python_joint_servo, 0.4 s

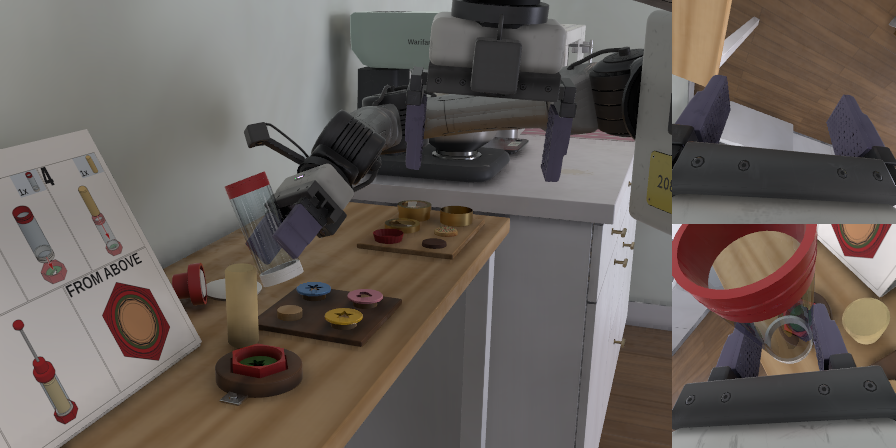R joints 74 48 -79 117 -134 44 66, 572 -112 1024, 65 54 -53, 41 -84 -36, 49. L joints 113 49 -87 109 112 -98 131, 461 216 1186, 4 -9 -100, -93 37 -7, 94. Torso joints 308. Base. Camera 723 804 1312, -23 -93 -28, -97 24 -1
right.servo_j([1.296, 0.843, -1.378, 2.036, -2.330, 0.769, 1.150])
right.gripper.move(0.049)
left.servo_j([1.968, 0.859, -1.522, 1.909, 1.948, -1.710, 2.288])
left.gripper.move(0.094)
torso.move(0.308)
base.move(0.000, 0.000, 0.000)

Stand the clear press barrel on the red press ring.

right.servo_j([1.200, 0.714, -1.447, 1.923, -2.724, 0.660, 0.972])
right.gripper.move(0.041)
left.servo_j([1.968, 0.859, -1.521, 1.909, 1.949, -1.709, 2.289])
